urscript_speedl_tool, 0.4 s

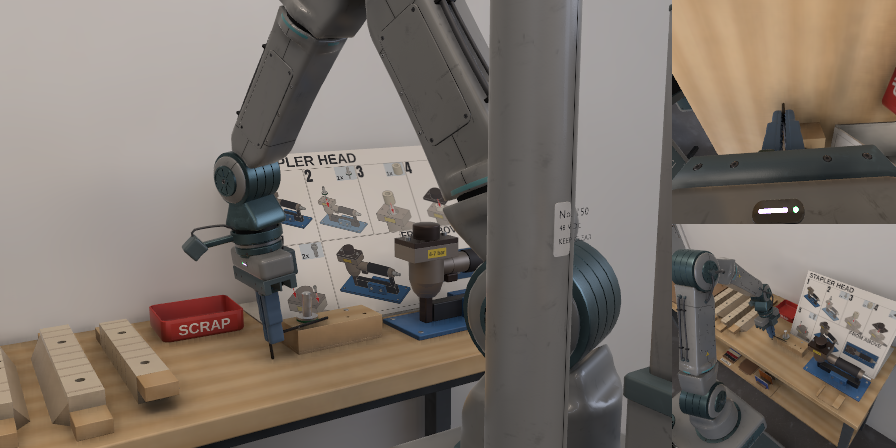R -95 317 929, 11 99 5, -48 1 88, 3. Camera 355, 0 18 98, 100 3 0

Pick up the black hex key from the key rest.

speedl(in_tool([-0.033, -0.001, -0.137, 0.01, 0.27, 0.04]), a=5)
rq_move(255)
